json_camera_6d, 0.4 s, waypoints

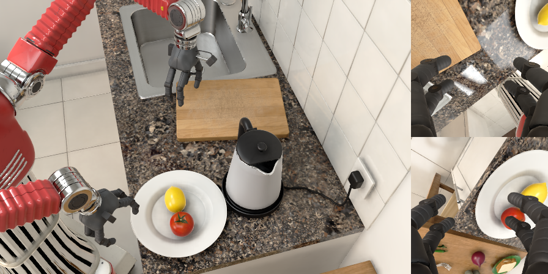R -220 213 1087, 25 45 86, 59 -78 23, 80, tips 18 -51 147, 18 45 147, -18 45 147, -18 -45 147. L -62 -134 1236, -6 74 67, -43 58 -69, 80, tips 18 52 147, 18 -45 147, -18 -45 147, -18 45 147. Camera 1107, 0 -60 -80
{"right": {"position": [-0.220, 0.213, 1.087], "rotation": [-0.772, -0.447, 0.451, 0.586, -0.776, 0.234], "gripper": 0.080, "thumb": [0.018, -0.051, 0.147], "index": [0.018, 0.045, 0.147], "middle": [-0.018, 0.045, 0.147], "ring": [-0.018, -0.045, 0.147]}, "left": {"position": [-0.062, -0.134, 1.236], "rotation": [0.900, 0.329, -0.284, -0.431, 0.583, -0.689], "gripper": 0.080, "thumb": [0.018, 0.052, 0.147], "index": [0.018, -0.045, 0.147], "middle": [-0.018, -0.045, 0.147], "ring": [-0.018, 0.045, 0.147]}}

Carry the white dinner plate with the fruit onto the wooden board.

{"right": {"position": [-0.221, 0.209, 1.094], "rotation": [-0.674, -0.509, 0.535, 0.588, -0.809, -0.029], "gripper": 0.055, "thumb": [0.018, -0.037, 0.147], "index": [0.018, 0.033, 0.147], "middle": [-0.018, 0.033, 0.147], "ring": [-0.018, -0.033, 0.147]}, "left": {"position": [-0.059, -0.094, 1.223], "rotation": [0.929, 0.269, -0.256, -0.357, 0.463, -0.811], "gripper": 0.057, "thumb": [0.018, 0.037, 0.147], "index": [0.018, -0.033, 0.147], "middle": [-0.018, -0.033, 0.147], "ring": [-0.018, 0.033, 0.147]}}
